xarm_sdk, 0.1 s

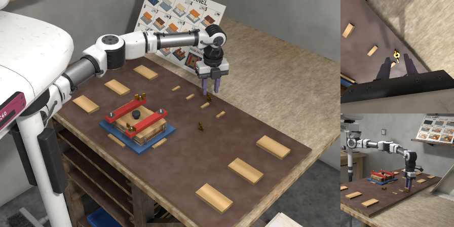R 838 -333 934, -1 0 -100, 59 -81 -1, 35. Base. Camera -378 -644 1837, 72 28 -63, 36 -93 0
arm.set_servo_cartesian([837.5, -333.2, 934.0, -179.6, 0.2, 36.2])
arm.set_gripper_position(272)
base.move(0.0, 0.0, 0.0)

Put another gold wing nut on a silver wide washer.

arm.set_servo_cartesian([836.3, -332.7, 916.0, -179.6, 0.2, 36.7])
arm.set_gripper_position(233)
